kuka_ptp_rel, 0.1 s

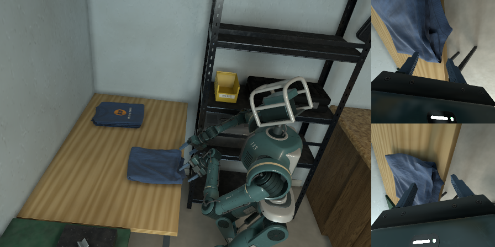R joints 27 63 -50 125 27 -62 -59, 462 -252 858, 65 8 -76, -65 -47 -60, 83. L joints 40 2 -74 104 -2 -107 -33, 425 -44 860, 66 10 -75, -74 28 -61, 68. Torso joints 391. Base. Camera 296 1195 2025, 11 -83 -55, -98 -19 9

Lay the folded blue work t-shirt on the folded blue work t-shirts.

R: PTP_REL {A1 -1.69, A2 -0.22, A3 0.87, A4 -0.55, A5 -1.95, A6 1.77, A7 3.51}
R: GRIP(84.3)
L: PTP_REL {A1 -0.99, A2 0.14, A3 -0.23, A4 -0.23, A5 -2.28, A6 0.88, A7 2.97}
L: GRIP(69.2)
